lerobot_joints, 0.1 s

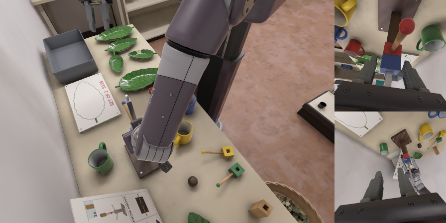R joints 34 29 24 133 -73 -46 -7, 367 -206 368, 50 50 -71, -70 71 1, 35. L joints 3 85 0 62 -138 -57 36, 511 86 199, -21 -57 -79, 94 -35 1, 58. Torso joints 987. Base. Camera 644 333 694, -42 -38 -82, -65 76 -2
{"right_j1.pos": 33.6, "right_j2.pos": 28.6, "right_j3.pos": 23.7, "right_j4.pos": 133.1, "right_j5.pos": -73.3, "right_j6.pos": -46.3, "right_j7.pos": -6.6, "right_grip.pos": 37, "left_j1.pos": 2.9, "left_j2.pos": 84.6, "left_j3.pos": 0.3, "left_j4.pos": 62.2, "left_j5.pos": -138.4, "left_j6.pos": -57.5, "left_j7.pos": 35.9, "left_grip.pos": 62, "t1.pos": 987.4, "forward.pos": 0.0, "left.pos": 0.0, "turn_left.pos": 0.0}

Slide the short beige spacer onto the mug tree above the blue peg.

{"right_j1.pos": 33.5, "right_j2.pos": 28.6, "right_j3.pos": 23.8, "right_j4.pos": 133.1, "right_j5.pos": -73.3, "right_j6.pos": -46.3, "right_j7.pos": -6.6, "right_grip.pos": 37, "left_j1.pos": 3.5, "left_j2.pos": 84.0, "left_j3.pos": 0.1, "left_j4.pos": 62.3, "left_j5.pos": -139.0, "left_j6.pos": -58.1, "left_j7.pos": 36.0, "left_grip.pos": 62, "t1.pos": 987.5, "forward.pos": -0.1, "left.pos": 0.3, "turn_left.pos": 0.0}
